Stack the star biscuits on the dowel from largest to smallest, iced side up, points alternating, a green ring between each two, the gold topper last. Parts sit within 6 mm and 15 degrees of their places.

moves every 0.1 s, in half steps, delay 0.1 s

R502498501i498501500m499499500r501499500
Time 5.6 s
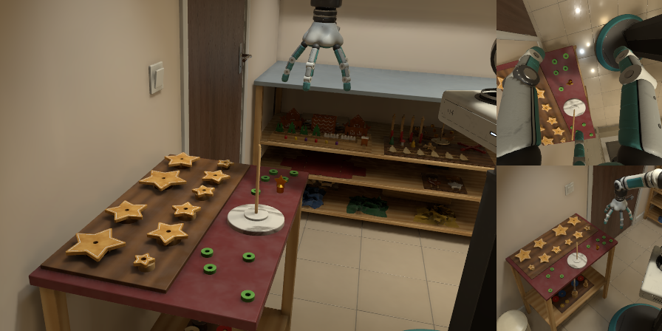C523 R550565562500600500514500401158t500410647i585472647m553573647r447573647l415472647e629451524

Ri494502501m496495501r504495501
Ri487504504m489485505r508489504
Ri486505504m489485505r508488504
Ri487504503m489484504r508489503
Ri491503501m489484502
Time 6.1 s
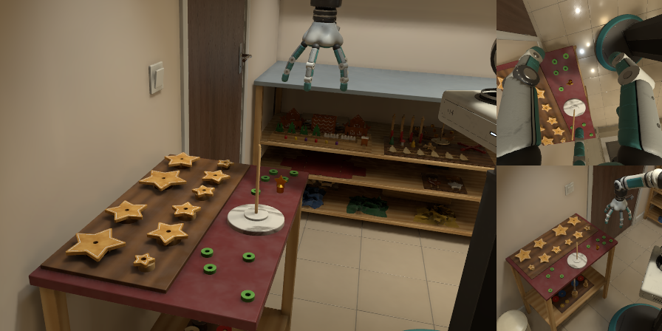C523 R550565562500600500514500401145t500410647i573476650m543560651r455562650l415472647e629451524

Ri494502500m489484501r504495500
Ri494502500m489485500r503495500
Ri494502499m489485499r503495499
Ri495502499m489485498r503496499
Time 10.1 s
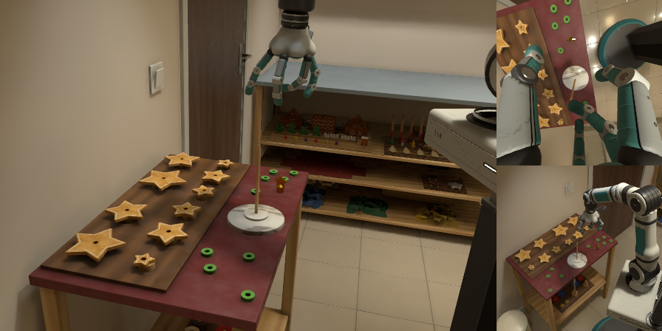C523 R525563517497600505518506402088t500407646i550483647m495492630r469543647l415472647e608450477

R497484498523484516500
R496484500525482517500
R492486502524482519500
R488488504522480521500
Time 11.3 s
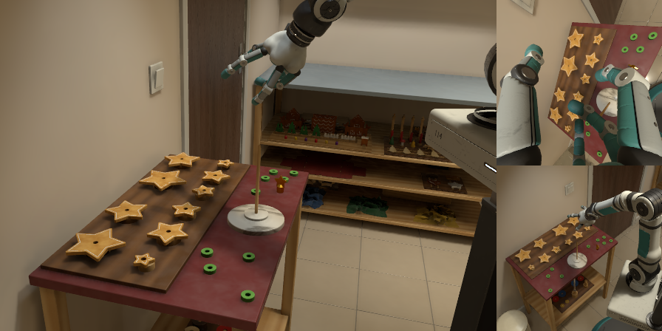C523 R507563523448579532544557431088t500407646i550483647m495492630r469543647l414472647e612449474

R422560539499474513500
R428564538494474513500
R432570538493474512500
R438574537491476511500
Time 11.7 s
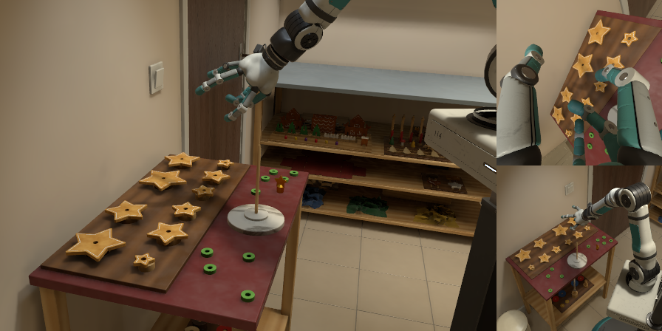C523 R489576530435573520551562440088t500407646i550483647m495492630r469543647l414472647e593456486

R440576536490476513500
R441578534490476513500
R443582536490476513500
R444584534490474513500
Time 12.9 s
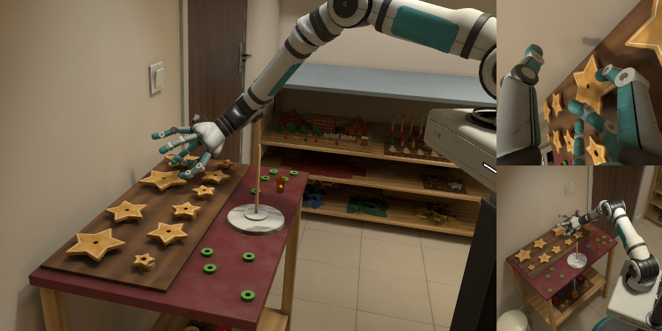C523 R455622546423555470563567461088t500407646i550483647m495492630r469543647l414472647e560515521

R499500502
hold
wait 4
R502496497
hold
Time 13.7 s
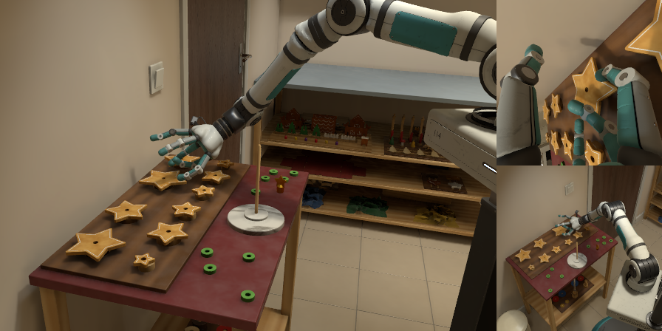C523 R454624547422554468563568462088t500407646i550483647m495492630r469543647l414472647e560517522

hold
hold
R490504496
R481512493
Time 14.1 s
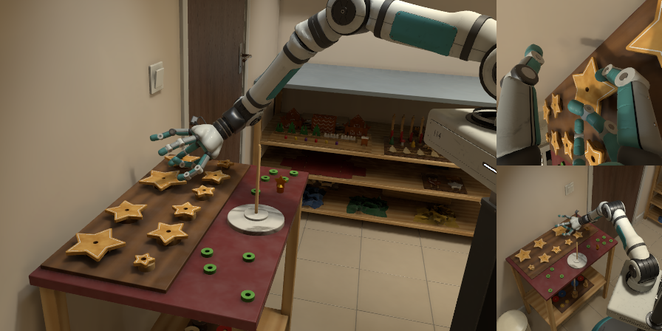C523 R454623547422554469563568462088t500407646i550483647m495492630r469543647l414472647e560517522

R481518493
R489520495
R495518497
R500514496
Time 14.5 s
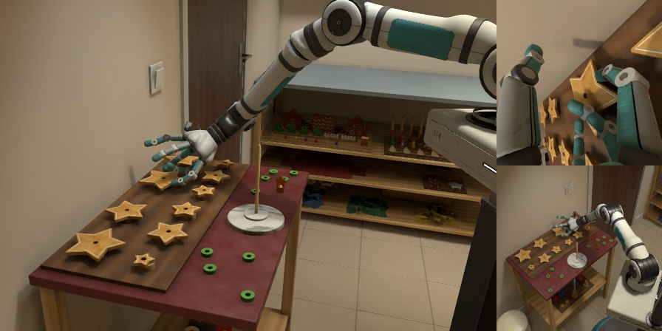C523 R450628546422554468563568462088t500407646i550483647m495492630r469543647l414472647e558523521

R502506497
hold
R503498499
hold
Ri490503500r506491500
Ri488504500r508490500
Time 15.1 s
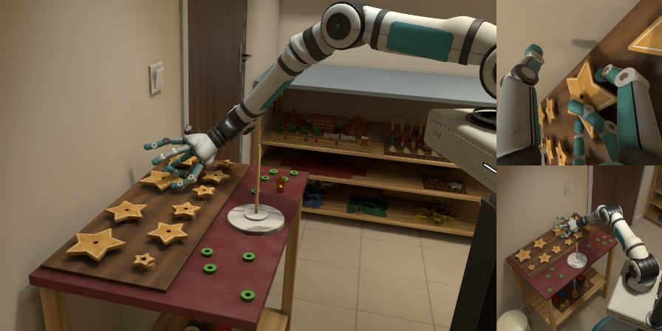C523 R450630546422554468563568462088t500407646i550483647m495492630r469543647l414472647e558525521

Ri488504500r508490500
Ri491503499r507491499
Ri488505498r508489498
Ri488506498
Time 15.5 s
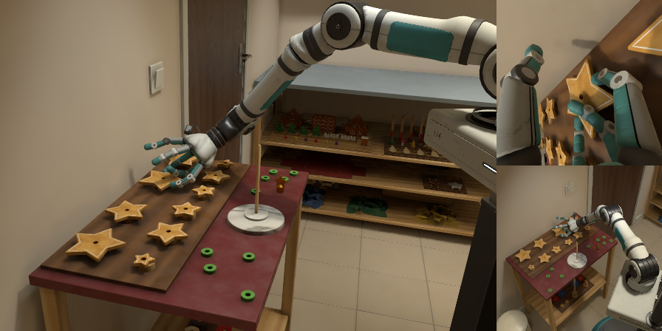C523 R450630546422554468563568462082t500407646i542485648m495492630r473536648l414472647e558525521

Rr508491498
Rr509493498
Rr510493498
hold
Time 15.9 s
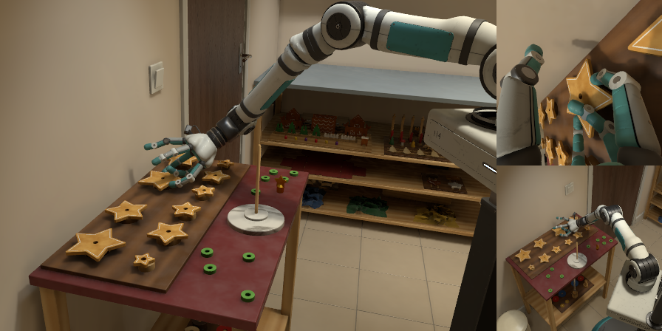C523 R450630546422554468563568462082t500407646i541485648m495492630r472534648l414472647e558525521

hold
R501488498
R501478498
R505466496
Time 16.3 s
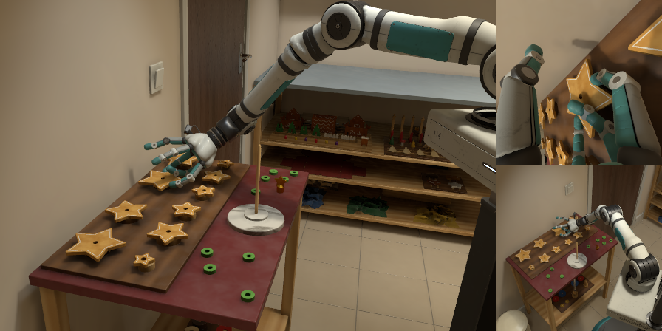C523 R450628546422554469563568462082t500407646i541485648m495492630r473536648l414472647e558523521

R508460495
R507470497
hold
hold
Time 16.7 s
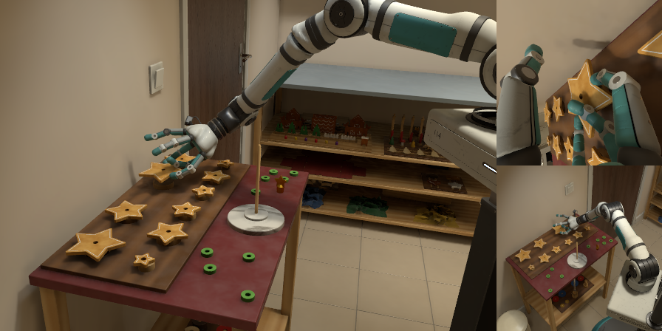C523 R451623545422554469563568462082t500407646i541485648m495492630r473536648l414472647e559518520

R501498498
R501496498
R504486498500496500500
R507474497500490500500
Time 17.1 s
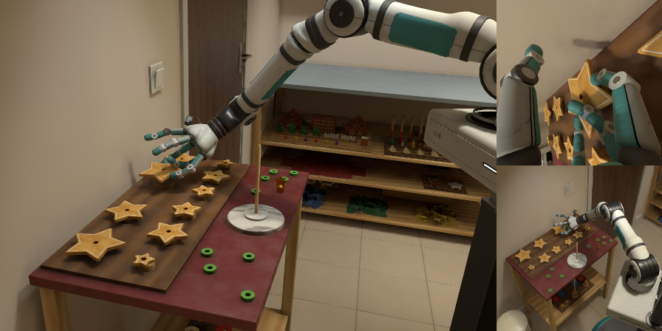C523 R451623545422554468563568462082t500407646i541485648m495492630r473536648l414472647e559518520

R513460494500484500500
R522450487500480500500
R537440478500478500500
R552432469500476500500
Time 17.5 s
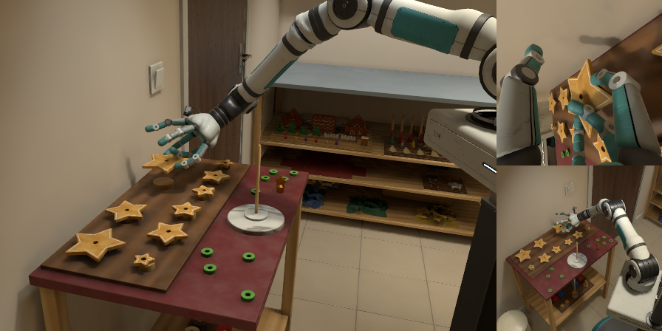C523 R454614543427554459567568470082t500407646i541485648m495492630r473536648l414472647e560514521

R566428458500478500500
R571430452500480500500
R576432448500480500500
R579436447498482499500
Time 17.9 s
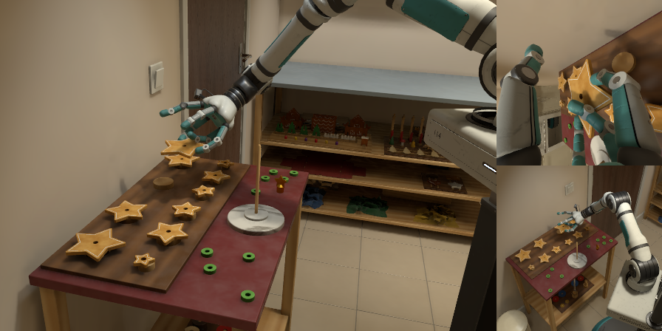C523 R468599534434554449571568481082t500407646i541485648m495492630r473536648l414472647e566498519

R582440447498482499500
R583442448500480500500
R584448446500478500500
R588456444498476499500
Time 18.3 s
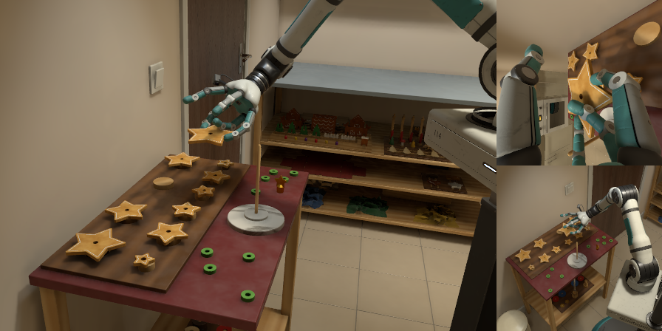C523 R486587523441555441572568491082t500407646i541485648m495492630r473536648l414472647e575481514

R588472444498476499500
R584484446498478499500
R573496453498484499500
R561504462500488500500
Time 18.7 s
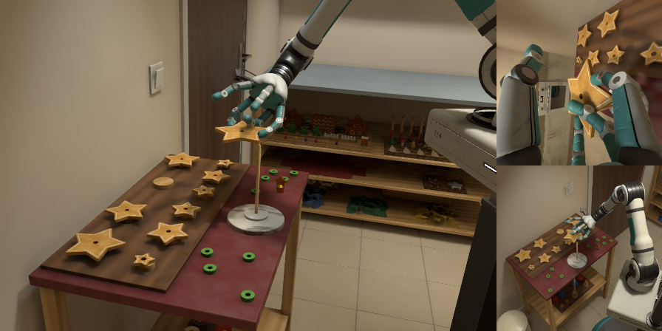C523 R505582510452554431573568502082t500407646i541485648m495492630r473536648l414472647e584470508

R544506473500492500500
R529504483500494500500
hold
hold
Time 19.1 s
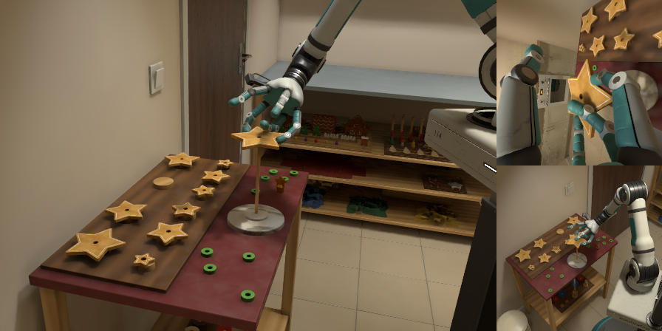C523 R512583506455554430573568506082t500407646i541485648m495492630r473536648l414472647e586469507

R501498498
hold
hold
R503498499
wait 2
R503504499497498501500
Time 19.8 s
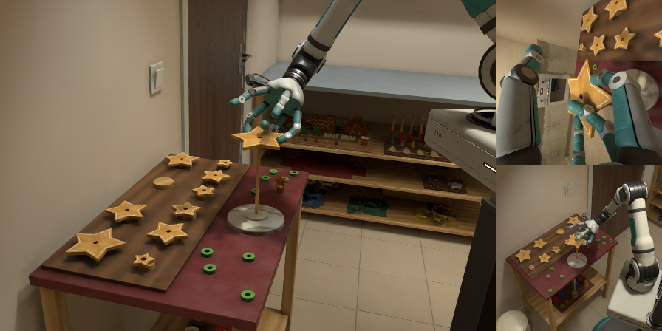C523 R512583506455555429573568506082t500407646i541485648m495492630r473536648l414472647e586469507

R504512500
R503514502497498501500
R502512501
R503512499
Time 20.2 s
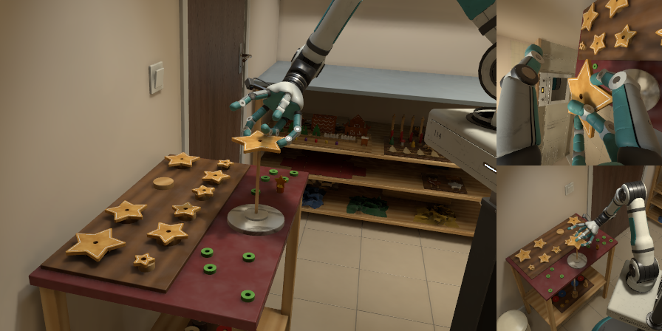C523 R512586507456553428573568505082t500407646i541485648m495492630r473536648l414472647e584471510

R504514498
R503520499
R501526498
R501540498
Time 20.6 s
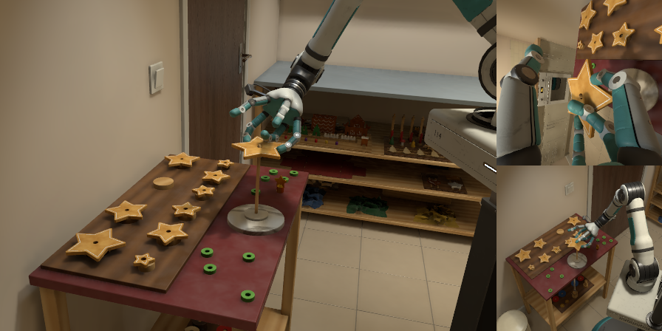C523 R512591506456553428573568505082t500407646i541485648m495492630r473536648l414472647e582474512

R503552499
R503560499
R503564499
R503566499
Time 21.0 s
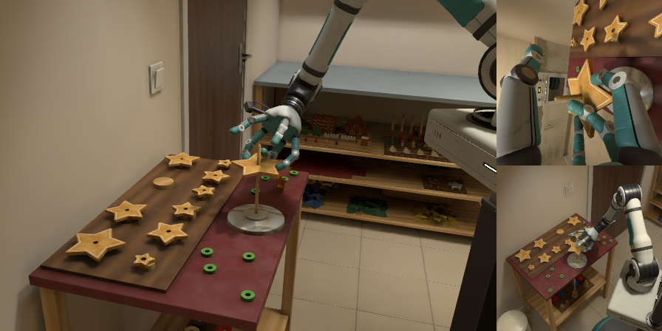C523 R512602506456553427573568505082t500407646i541485648m495492630r473536648l414472647e578480515

R503564499
R503564499
R503564499
R503558499
